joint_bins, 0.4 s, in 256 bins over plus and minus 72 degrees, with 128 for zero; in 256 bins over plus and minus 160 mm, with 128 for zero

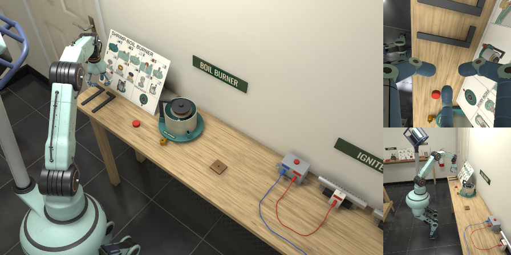R joints -38 35 70 -7 69 59, 465 356 148, 0 -2 -100, 95 -33 1, 37, tips 0 -27 133, 23 13 132, -23 13 132. Torso joints 254. Base. Camera -253 -797 1330, 50 40 -76, 63 -78 0

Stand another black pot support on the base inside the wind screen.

126 137 117 129 130 171 66 128 128 128 128 128 128 128 128 128 128 128 128 128
